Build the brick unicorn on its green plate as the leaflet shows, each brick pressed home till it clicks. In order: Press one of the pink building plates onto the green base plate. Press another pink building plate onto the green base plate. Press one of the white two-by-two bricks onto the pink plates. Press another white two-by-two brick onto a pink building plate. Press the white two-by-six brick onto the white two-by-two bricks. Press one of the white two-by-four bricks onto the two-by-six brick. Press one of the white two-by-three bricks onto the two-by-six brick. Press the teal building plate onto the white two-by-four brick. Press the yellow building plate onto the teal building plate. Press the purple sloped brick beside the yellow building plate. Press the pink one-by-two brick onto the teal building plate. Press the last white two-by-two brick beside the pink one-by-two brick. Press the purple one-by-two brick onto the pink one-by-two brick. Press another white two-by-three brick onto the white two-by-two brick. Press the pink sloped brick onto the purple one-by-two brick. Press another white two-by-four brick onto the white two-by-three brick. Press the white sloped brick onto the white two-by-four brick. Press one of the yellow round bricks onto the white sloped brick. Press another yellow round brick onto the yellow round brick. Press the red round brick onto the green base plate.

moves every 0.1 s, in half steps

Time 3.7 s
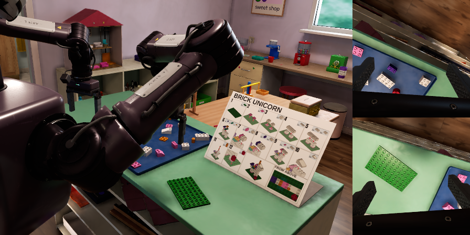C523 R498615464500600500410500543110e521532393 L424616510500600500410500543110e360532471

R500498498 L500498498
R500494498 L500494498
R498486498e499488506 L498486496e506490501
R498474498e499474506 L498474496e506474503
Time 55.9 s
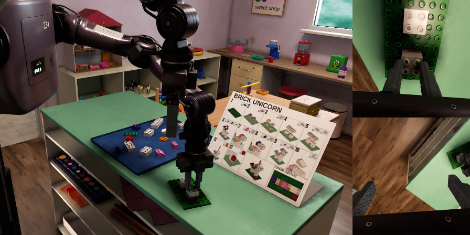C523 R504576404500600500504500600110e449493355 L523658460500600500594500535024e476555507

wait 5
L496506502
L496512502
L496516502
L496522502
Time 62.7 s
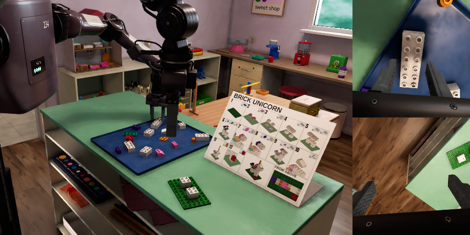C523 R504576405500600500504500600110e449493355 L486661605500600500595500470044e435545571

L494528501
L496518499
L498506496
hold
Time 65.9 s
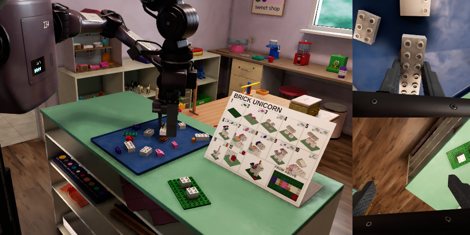C523 R504576405500600500504500600110e449493355 L497652560500600500600500491030e435542571

L523492396500488500500e553498471
L523492396500486500500e554504467
L521496395500486500500
L521500395500486500500
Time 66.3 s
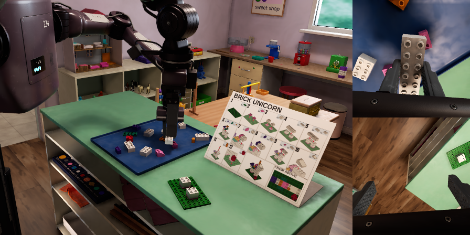C523 R504576405500600500504500600110e449493355 L503651537500600500600500501030e446542565

L523500396498486500500
L521500397498488500500
L523500396500488500500
L523502396500486500500e558514434
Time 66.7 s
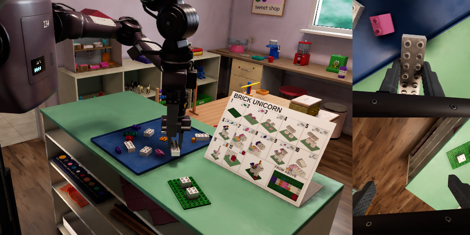C523 R504576405500600500504500600110e449493355 L509652515500600500599500511030e457546555

L523504396500486498500e554512431
L523504396500488498500
L521504397500488500500
L522506399500486500500
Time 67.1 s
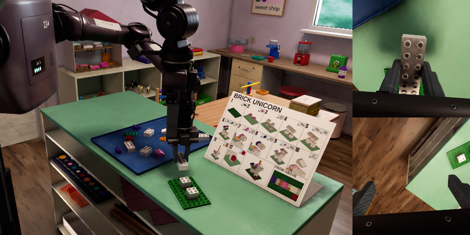C523 R504576405500600500504500600110e449493355 L514653492500600500598500521030e468550539

L522506403500486500500
L521504409500486498500
L515504424500488498500
L511502442500488500500
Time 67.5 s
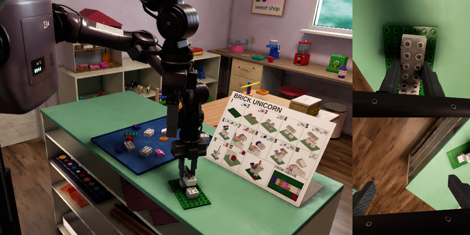C523 R504576404500600500504500600110e449493355 L519655472500600500595500531030e474554522

L506500465500490500500
hold
hold
hold
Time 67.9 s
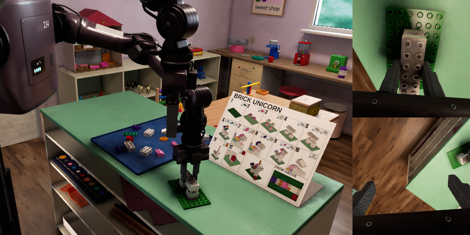C523 R504576404500600500504500600110e449493355 L521655468500600500594500535030e475555517

hold
hold
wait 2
L496500502
hold
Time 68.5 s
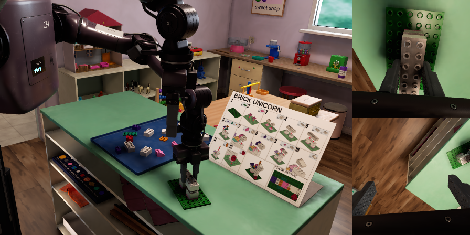C523 R504576404500600500504500600110e449493355 L520655468500600500594500535030e475555518

L498498502
hold
hold
L496502500500498500500
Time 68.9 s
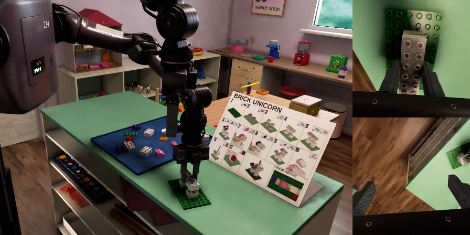C523 R504576404500600500504500600110e449493355 L521655468500600500594500535030e475555518

L496504502
hold
L498500502
L498500500
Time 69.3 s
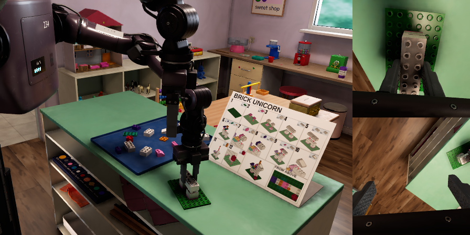C523 R504576404500600500504500600110e449493355 L521656468500600500593500536030e475555518

hold
hold
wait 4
L496506500
L496512500
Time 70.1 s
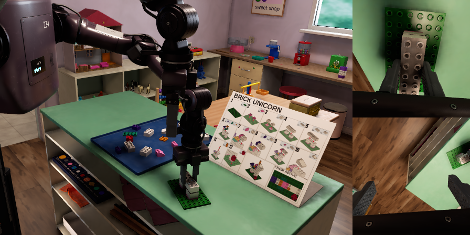C523 R504576404500600500504500600110e449493355 L520657468500600500593500536030e475556517

L496518500
L498524502e502508484
L498526502
hold
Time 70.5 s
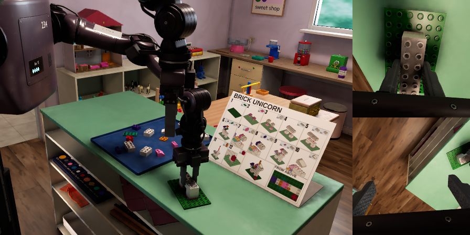C523 R503576404500600500504500600110e449493355 L520658468500600500593500536030e475556516

L498512502
L496502502
L496500502
hold
